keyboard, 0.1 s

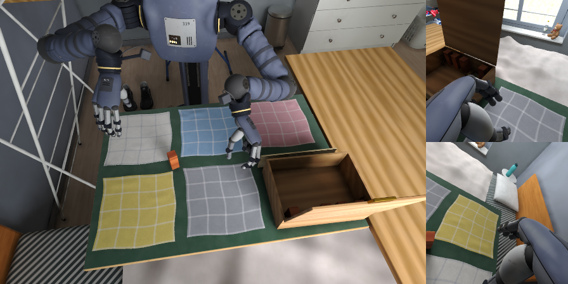R -273 561 486, 0 100 0, -10 0 -100, 96, tips 15 -12 123, 21 106 124, 4 106 125, -13 107 122, -28 104 102. L 77 639 384, -37 80 -47, -81 -3 58, 42, tips 15 -18 124, 24 -75 125, 6 -75 125, -10 -40 66, -21 -39 59. Base. Camera 799, 0 82 58, 100 0 0

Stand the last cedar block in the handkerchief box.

R> a2 L> a16 f1 w7 e3
